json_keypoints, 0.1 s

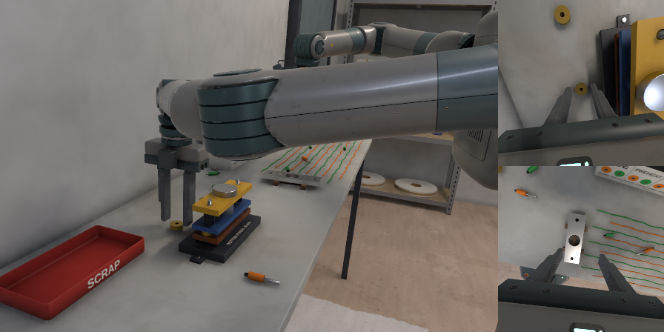R 470 -363 944, 0 0 -100, -6 -100 0, 84. L 688 57 830, 0 0 -100, -99 16 0, 44. Base. Camera 381 786 1194, 20 -94 -29, -97 -22 6
{"right": {"points": [470.4, -362.5, 1064.3, 472.9, -310.8, 944.3, 466.8, -414.6, 944.4]}, "left": {"points": [688.7, 56.3, 949.7, 656.7, 61.7, 829.8, 719.9, 51.6, 829.6]}, "base": [0.0, 0.0, 0.000]}

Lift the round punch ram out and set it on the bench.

{"right": {"points": [470.3, -362.6, 1064.4, 472.8, -310.9, 944.3, 466.7, -414.7, 944.5]}, "left": {"points": [687.9, 56.8, 1001.7, 656.0, 62.1, 881.8, 719.2, 52.0, 881.6]}}
